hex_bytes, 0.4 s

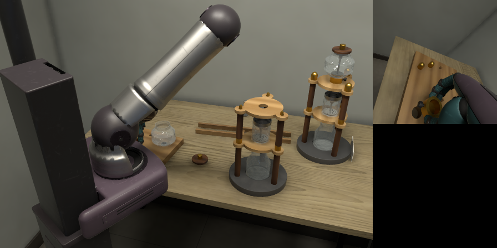R -202 740 1103, 0 100 0, -68 0 73, 31, tips 15 23 124, 24 69 125, 7 70 125, -10 42 56, -22 42 51. Base. Camera 848, -2 52 85, 100 3 0

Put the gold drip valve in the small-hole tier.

79A7714E57F47FF800D56800800800800800800800800800800800800800800800800800800
